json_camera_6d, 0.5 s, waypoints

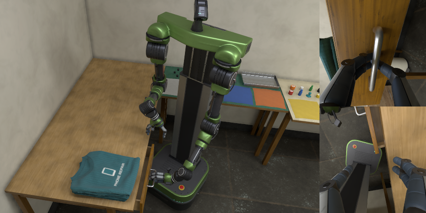R -24 188 1731, -4 76 65, -96 -21 19, 92, tips 0 -55 146, 12 54 147, -12 54 147. L -58 473 1682, -99 -3 12, 6 76 65, 0, tips 0 4 144, 12 -2 145, -12 -3 145. Base. Camera 2113, 5 -76 -65
{"right": {"position": [-0.024, 0.188, 1.731], "rotation": [-0.280, 0.617, -0.736, -0.959, -0.215, 0.185], "gripper": 0.092, "thumb": [0.000, -0.055, 0.146], "index": [0.012, 0.054, 0.147], "middle": [-0.012, 0.054, 0.147]}, "left": {"position": [-0.058, 0.473, 1.682], "rotation": [0.109, -0.647, 0.755, 0.058, 0.762, 0.645], "gripper": 0.000, "thumb": [0.000, 0.004, 0.144], "index": [0.012, -0.002, 0.145], "middle": [-0.012, -0.003, 0.145]}, "base": [0.000, 0.000, 0.000]}

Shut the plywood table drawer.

{"right": {"position": [-0.024, 0.188, 1.731], "rotation": [-0.271, 0.619, -0.737, -0.962, -0.209, 0.178], "gripper": 0.092, "thumb": [0.000, -0.055, 0.146], "index": [0.012, 0.055, 0.147], "middle": [-0.012, 0.054, 0.147]}, "left": {"position": [-0.095, 0.471, 1.681], "rotation": [0.106, -0.644, 0.758, 0.066, 0.765, 0.641], "gripper": 0.000, "thumb": [0.000, -0.016, 0.132], "index": [0.012, 0.013, 0.137], "middle": [-0.012, 0.013, 0.138]}, "base": [0.000, 0.000, 0.000]}
